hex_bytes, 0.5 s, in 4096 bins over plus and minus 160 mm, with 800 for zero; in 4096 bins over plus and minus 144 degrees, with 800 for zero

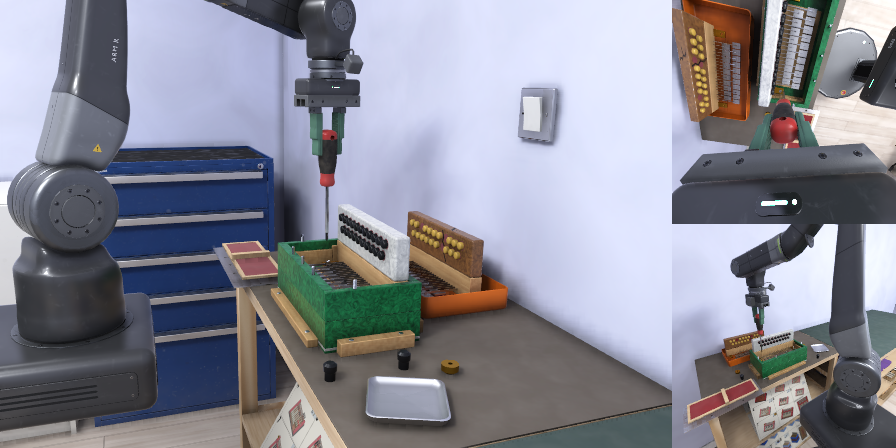R -15 112 1064, 0 100 -1, -82 0 -57, 31. Base. Camera 387, 0 23 97, 100 -1 0

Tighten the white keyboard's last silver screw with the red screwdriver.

9ED9C97AF80780051ECBD800800800
